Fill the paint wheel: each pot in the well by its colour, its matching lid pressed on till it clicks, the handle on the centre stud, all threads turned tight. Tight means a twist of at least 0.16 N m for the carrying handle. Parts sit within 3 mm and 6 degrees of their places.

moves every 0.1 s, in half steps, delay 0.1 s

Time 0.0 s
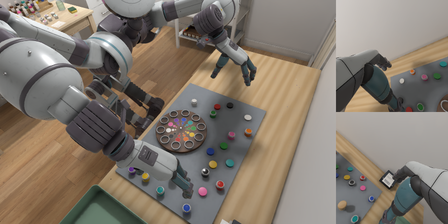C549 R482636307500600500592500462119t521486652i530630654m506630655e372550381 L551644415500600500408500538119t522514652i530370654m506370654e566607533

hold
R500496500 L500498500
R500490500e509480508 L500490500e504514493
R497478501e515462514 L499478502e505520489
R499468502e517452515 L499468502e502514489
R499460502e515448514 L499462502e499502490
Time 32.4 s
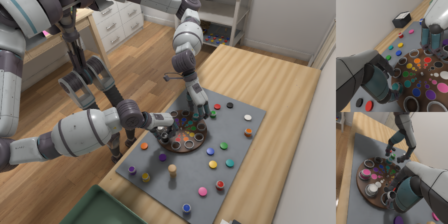C549 R477692382501600500594499535023t521533653i530576655m506577654e347636332 L522690411500600500448500586047t521476653i530409655m506408655e518623550

L588528529498528499500
L558534520498520499500
L529538511500510500500
L510526504
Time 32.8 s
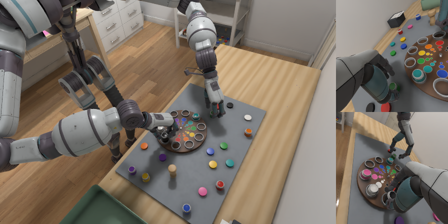C549 R478693382500600500594500535023t521533653i530576655m506577654e347636332 L537695416500600499463501593047t521476653i530409655m506409655e518619553

L503508499
hold
hold
hold
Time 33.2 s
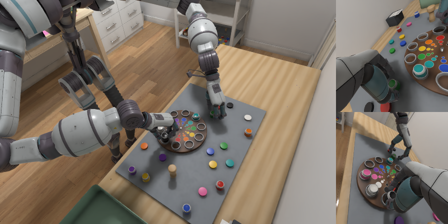C549 R477693382500600500594500535023t521533653i530576655m506577654e347636332 L538699416500600499465501594047t521476653i530409655m506409655e518620553

hold
R500502500 L500502500t500495500i500504500m500504500
R499506502 L500504500t500494500i500506500m500506500e504494498
R499514502 L500506500t500494500i500506500m500506500
R500520500 L501506498t500495500i500506500m500506500
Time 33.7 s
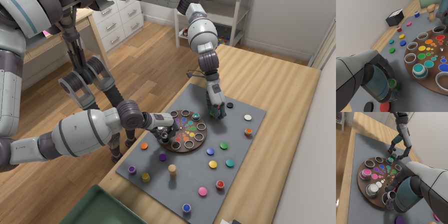C549 R477693382500600500594500535023t521533653i530576655m506577654e347636332 L538699416500600499464501593040t521472653i530413655m506412655e518620553

R500520500 Lt500495500i500506500m500506500
R500516500 L500502500t500495500i500506500m500506500
R500510500t503517496i499487496m500497500 Lt500495500i500506500m500506500
Lt500500499i500501500m500506500
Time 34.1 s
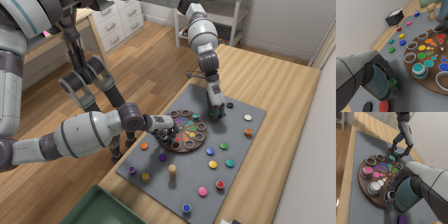C549 R477697382500600500594500535023t521533653i530576655m506577654e347638333 L538700416500600499464501593027t521467654i530419655m506420655e518620552

Lt501496499i500504499m500502499
Lt501489497i499507497m500502498
Rt503513497i500490497 L499496497t501485497i499509497m500502498
R500502500t501504499i500497499m500499500 L492478490499494502500
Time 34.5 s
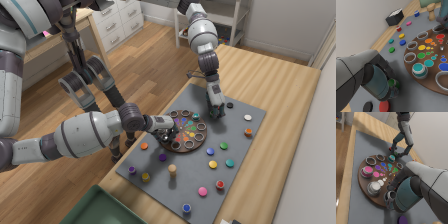C549 R477697382501600500594500535023t521533653i530576655m506577655e347638333 L538700416500600499464501593025t521467653i530422655m506422655e518620553

Rt500499500i500501500m500501500 L482460477499488502500m501503499
L463458453500476500500
R498502499i500501500m500502500 L445464433501468498500t502486497i500509498m500504499
Rt500499500i500501500 L437474423501466498500t502484496i500510497m500505498
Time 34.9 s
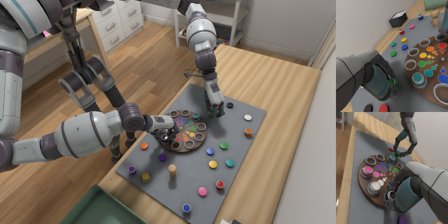C549 R478697383500600500594500535026t521531653i530578655m506578655e347638333 L534694412499600499456501590024t521466653i530421655m506422654e519621550

Rt500497500i500503500m500503500 L443480429500468500500t502482496i500512497e498536421
Rt500494500i500509500m500509500 L456496446500476500500e496528434
R500494500t501492500i500512500m500511500 L474508467501484498500
R498472496500502500500m500509500 L487510487t502483495
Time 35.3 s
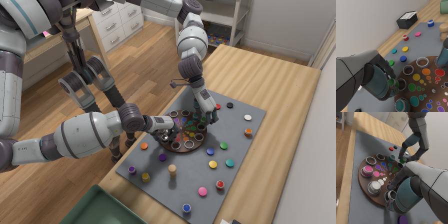C549 R477697382500600500594500535037t520527653i530584655m506585655e347638333 L522690397499600499437501577023t521465654i530421655m506422654e517630533

R492450486500506500500t501498500e491472485 L495504497
R479452454500512500500t500501500e466460479
R463474423500518500500e442456480 L498502499500500500500
R454500400500522500500
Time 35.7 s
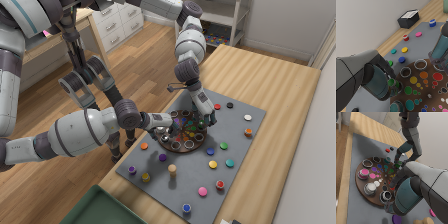C549 R476689378501600500595499531047t521524653i530591655m506591655e344633330 L521691396500600499435501576023t521465653i530421655m506422654e517630532

R453514395500522500500
R452528397502522501500
R454530400500522500500
R457530407500520500500
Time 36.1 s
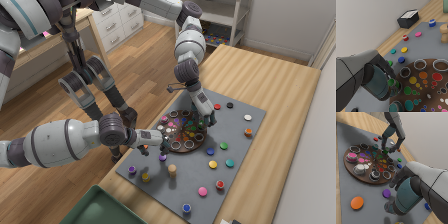C549 R466691357500600500599499515046t521524653i530591655m506591655e330625328 L521691396500600499435501576023t521465653i530421655m506422654e517631532

R460528416500518500500
R471528437500514500500
R483530463500510500500
R493520484
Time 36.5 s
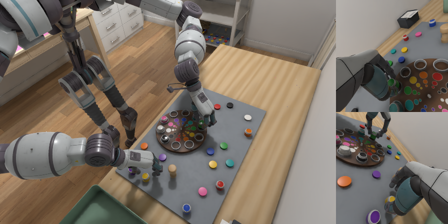C549 R458697340501600501600499502046t521524653i530591655m506591655e320621329 L521691396500600499435501576023t521465653i530421655m506422654e517631532

L502500501
hold
hold
hold
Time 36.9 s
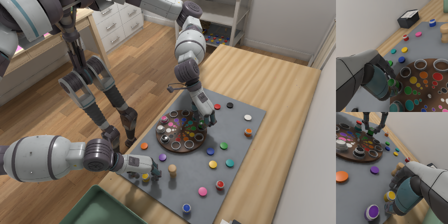C549 R457700338501600501600499500046t521524653i530591655m506591655e320621329 L521691396500600499435501576023t521465653i530421655m506422654e517631532

hold
R500502500t500504500i500495500m500496500 L497500501
R503506499t500506500i500493500m500494500 L494500501
Rt500506500m500494500 L496504502
R500506500t500505500i500493500m500494500 L499508502
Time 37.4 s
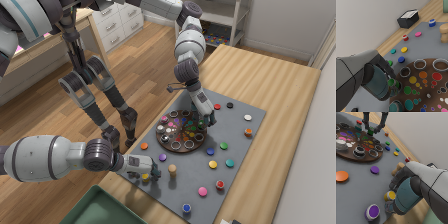C549 R457700338501600501600499500039t521528653i530587655m506588655e320621329 L521691396500600499435501576023t521465653i530421655m506422654e517631532

Rt500504500i500493500m500494500 L500514500
Rt500504500i500493500m500494500 L500518500
Rt500505500i500493500m500494500 L500520500
Rt500500499i500499499m500494499 L500518500
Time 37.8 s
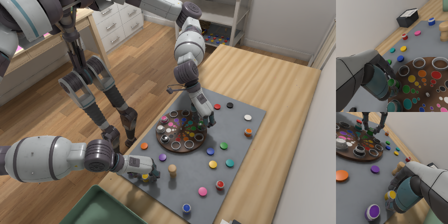C549 R457701338501600501600499500027t521532654i530580655m506580655e320622329 L521694396500600499435501576023t521465653i530421655m506422654e516632532

Rm500494500
Rt500509498i499492498m500498499 L499504502
Rt501516497i499489498m500499499
Rt501516497m500498498
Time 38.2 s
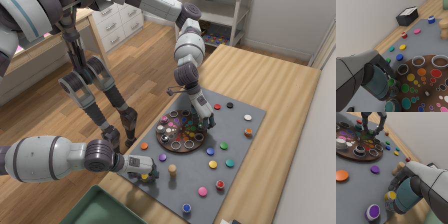C549 R457701338501600501600499500025t521531653i530578655m506576655e320622329 L521696396500600499435501576023t521465653i530421655m506422654e516633532

R500496500i500490497 Lt501487497i499509497m500504499
R503476502i500489497 Lt500496499i500503499m500501499
R510454506 L500500500t500501500i500499500m500499500
R533442523e525494490 L500498500
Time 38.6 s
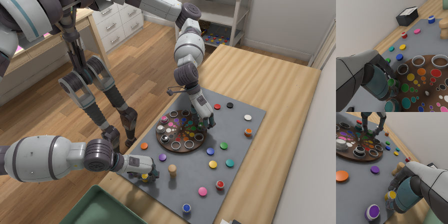C549 R457698338501600500600499500023t521533653i530577655m506577655e320620328 L521696396500600499435501576024t521466653i530421655m505421654e516633533

R556446542t502515496m500496498 Lt500501500i500499500m500499500
R575462557t502516496i499488496 Lm500499500
R584480562 Lt500503500i500497500m500497500
R587490564t502516496i499487496 Lt501507500i500492500m500493500
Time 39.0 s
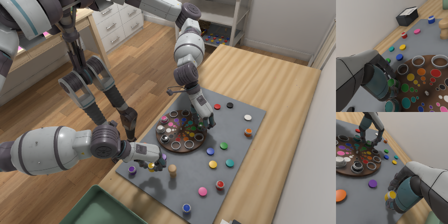C549 R467689346501600501600499500023t521533653i530577655m505577654e328624328 L520696396500600499435501576027t521467653i530419655m505419655e516633532

R585494565t502517496 L501496498t501509500i500490500m500491500
R585494565 L504474498m500492500
R585496565498500499500 L514454497500504500500t500502500e515470502
R587494564t502518495i500486495m501496498 L545450493500510500500
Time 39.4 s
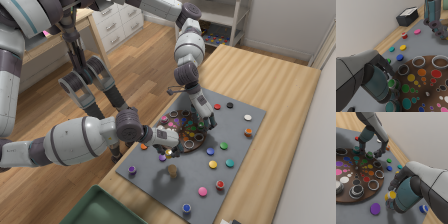C549 R485688359500600501600500501023t521533653i530577655m505577654e348635331 L521694396500600499435501576045t522475653i530410655m505411655e516632532

R585498565e596528527 L578462488500516500500
R586500566t502518496e595526529 L598486483499518502500
R586500563e595524533 L607500480499518502500
R577506558e586524535 L607514480500518500500
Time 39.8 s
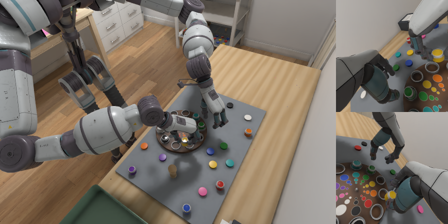C549 R503687372500600500600500501023t521533653i531577655m506577654e368641336 L534686394500600499443501582046t522475653i530409655m505409655e520624531

R566512549e570520535 L607516480498518499500
R544522532 L607518480498518499500
R520530517 L606520481498518499500
R504524505 L596526482498518499500
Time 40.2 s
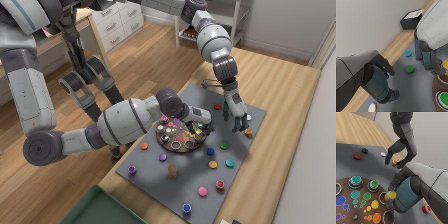C549 R517690382500600500600500501023t521533653i531577655m506577654e384646344 L559690389499600499456500590046t522475653i530409655m505409655e523620522

R500510500 L582530485498516499500
L554534489
L527536495501504498500
L507528500501502498500
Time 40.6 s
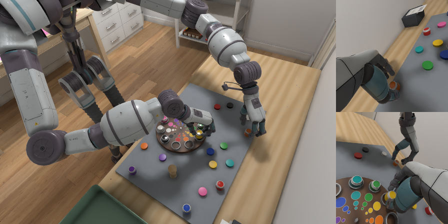C549 R518693383500600500600500501023t521533653i531577655m506577654e383646344 L573695386499600499464501593046t522475653i530409655m505409655e522621514

hold
hold
Rt503519495m500496499
hold
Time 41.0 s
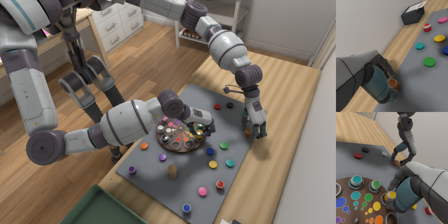C549 R517692383501600500600499501023t521533653i531577655m506577654e383647344 L574698386500600499465501594046t522475653i530409655m505409655e521622513

L500502500
L500502500
hold
L500502500
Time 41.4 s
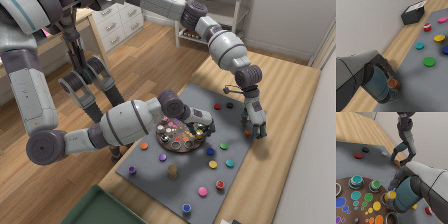C549 R517693383501600500600499501023t521533653i531577655m506577654e383647344 L574699386500600499465501594046t522475653i530409655m505409655e521622513

hold
hold
hold
R497504501 L500502500t500495500i499506500m500504500
R496508502 L498504499t500493500i499507500m500505500
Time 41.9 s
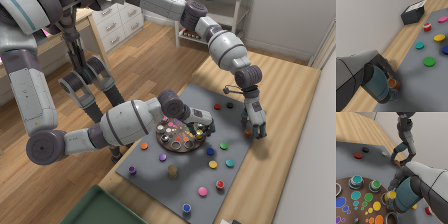C549 R517693383501600500600499501023t521533653i531577655m506577654e383647344 L575699386500600499465501594044t522474653i530410655m505409655e521622513

R498514503 L498506499i500507500m500505500
R499518502 L500506500t500495500i500507500m500505500
R500520500 Lt500496500i500507500m500505500
R500518500 Lt500496500i500508499m500505500
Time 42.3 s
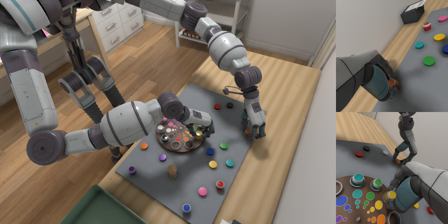C549 R517696383501600500600499501023t521533653i531577655m506577654e383648345 L574700386500600499465501594030t522468653i530418655m505415655e521623512

R500510500t504518496i499485496 Lt500501500i500503499m500505500
Lm500505500
Lm500506500
Lm500506500
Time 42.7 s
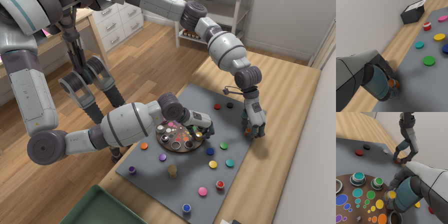C549 R517697383501600500600499501023t522533654i531577656m506576654e382648346 L574700386500600499465501594027t521469654i530421655m505423655e521623512

Rt502514497i499489496m500497499 Lt500497500m500501500
Rt501505499i500496499m500499500 Lt500490498i500504499m501501499
R500500500t500499500i500501500m500501500 Lt501485497i500507498m501502498
Li500508498m500504498
